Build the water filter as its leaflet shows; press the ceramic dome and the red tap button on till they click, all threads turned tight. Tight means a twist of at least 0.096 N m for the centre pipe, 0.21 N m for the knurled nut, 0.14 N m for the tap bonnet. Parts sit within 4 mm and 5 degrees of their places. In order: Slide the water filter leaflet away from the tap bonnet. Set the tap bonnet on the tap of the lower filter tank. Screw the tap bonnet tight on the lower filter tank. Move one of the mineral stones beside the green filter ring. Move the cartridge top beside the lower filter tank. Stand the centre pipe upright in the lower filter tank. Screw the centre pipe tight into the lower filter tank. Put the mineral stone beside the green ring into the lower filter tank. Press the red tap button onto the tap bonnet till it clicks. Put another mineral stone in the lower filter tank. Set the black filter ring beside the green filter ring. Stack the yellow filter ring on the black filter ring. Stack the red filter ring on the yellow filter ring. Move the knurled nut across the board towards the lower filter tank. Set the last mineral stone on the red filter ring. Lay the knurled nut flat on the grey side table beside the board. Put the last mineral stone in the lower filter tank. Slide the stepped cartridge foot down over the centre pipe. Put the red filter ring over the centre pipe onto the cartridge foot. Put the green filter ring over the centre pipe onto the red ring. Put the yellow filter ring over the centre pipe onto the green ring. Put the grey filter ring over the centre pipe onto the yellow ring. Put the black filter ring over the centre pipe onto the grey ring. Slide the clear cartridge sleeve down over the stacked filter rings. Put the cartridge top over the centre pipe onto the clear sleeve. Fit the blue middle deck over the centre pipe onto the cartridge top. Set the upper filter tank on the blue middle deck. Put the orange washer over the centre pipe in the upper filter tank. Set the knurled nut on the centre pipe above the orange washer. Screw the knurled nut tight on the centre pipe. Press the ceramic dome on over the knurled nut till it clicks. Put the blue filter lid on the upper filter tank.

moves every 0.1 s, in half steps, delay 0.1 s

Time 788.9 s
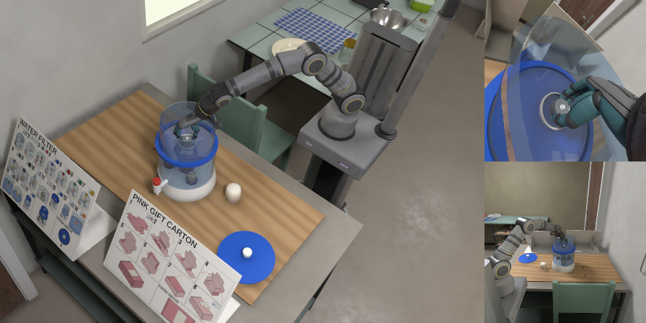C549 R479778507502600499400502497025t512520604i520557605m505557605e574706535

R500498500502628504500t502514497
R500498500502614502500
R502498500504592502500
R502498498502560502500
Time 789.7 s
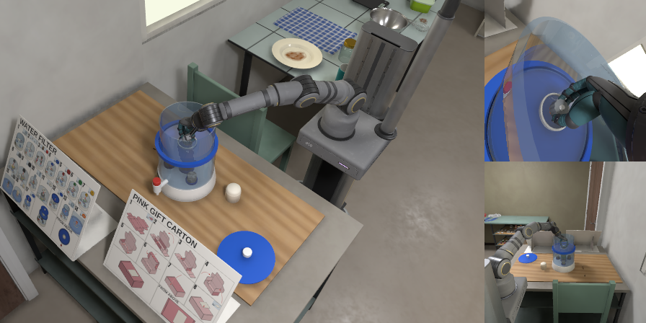C549 R478778508500600500438500579025t512519604i520556605m505557605e569724518

hold
Rt502512497i499495498m500494498
R502498500500498500500t501504499i500498499m500498499
Rt500499500i500501500m500501500
R500498500500494500500t500498500i500501500m500501500
R500500500500476500500t500498500i500501500m500501500
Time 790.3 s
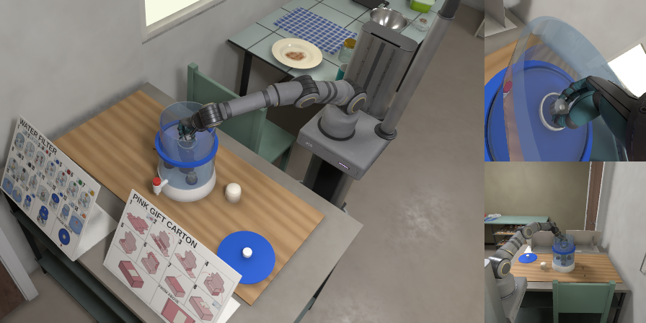C549 R478778507500600500438500579027t511518604i520558605m505558605e570723518

R500500500500450500500t500498500i500502500m500502500
R500500500500420500500t500495500i500506500m500506500
R502500500500396500500t501495500i500506500m500507500
R502500500500380500500t501497500m500505500
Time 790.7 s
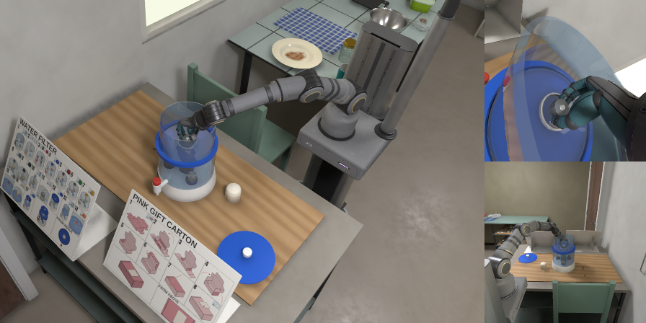C549 R478778507500600500424500564033t511516604i520561605m505561605e573717519

R502500498498372500500i500502500
R502500498498370500500e486464622
R500498498498370502500
R498496498498370502500
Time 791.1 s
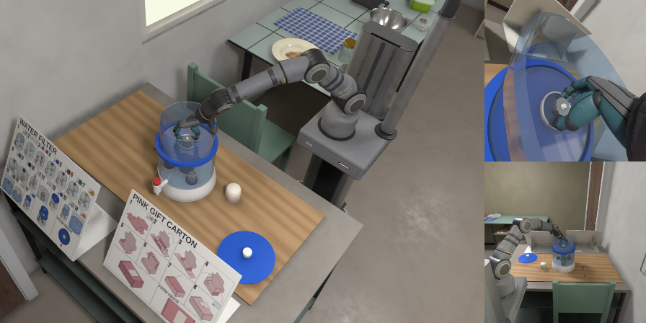C549 R479779507502600500400502504039t512513604i520565605m505565605e575706532

R498494498498370502500m501500500
R496492498496370502500m501501500
R496490500496372500500i500502500
R496492502494386501500
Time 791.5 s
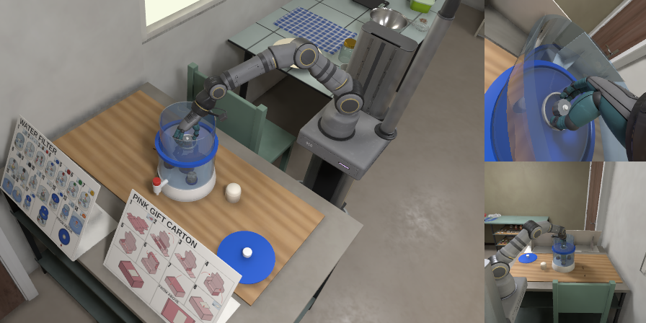C549 R479779507501600502420502439038t513513604i520564605m506565605e568711552

R498496504496408500500i500502501
R501500506496440500500
hold
R500500502500486500500i500499500
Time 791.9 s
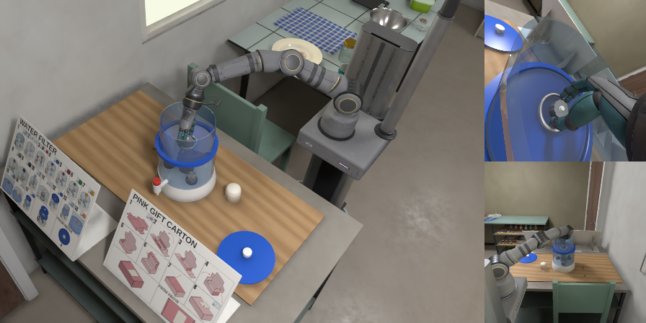C549 R479778507500600500463500407040t512513604i520566606m506566605e560726555

R500500500
hold
R500500500500500500500
Rt500503500i500496499m500497500
